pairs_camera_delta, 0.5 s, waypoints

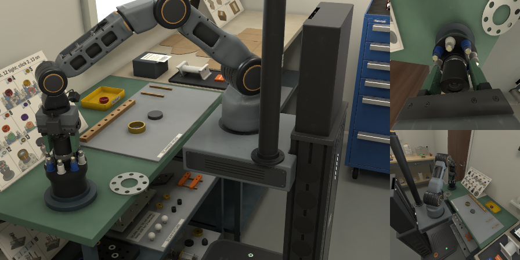R -346 40 1306, 2 88 47, 100 0 -5, 56. Base. Camera 1626, -3 -88 -47

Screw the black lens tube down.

position x=+0 y=-1 z=-1 grip=-24 | base forward=+0 left=+0 turn_left=+0.0
